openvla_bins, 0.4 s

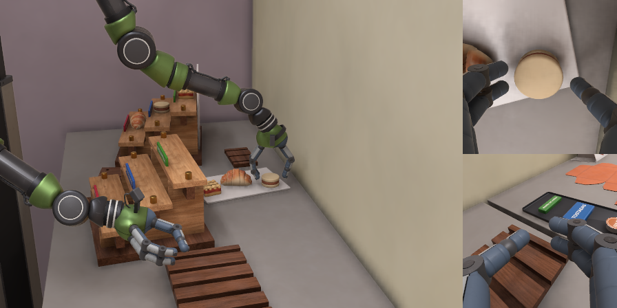R -110 191 1175, 78 45 -44, -59 30 -75, 21, tips 0 -20 145, 12 18 147, -12 19 147. L 118 57 1771, 0 93 37, 100 0 -2, 66, tips 0 42 146, 12 -41 146, -12 -41 147. Base. Camera 753, 0 -93 -37

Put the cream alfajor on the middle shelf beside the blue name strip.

128 128 128 128 128 128 41 128 128 128 128 128 128 128 128 128 128 136 131 128 128 128 134 128 128 128 128 128 128 128 128 128 128 128 128
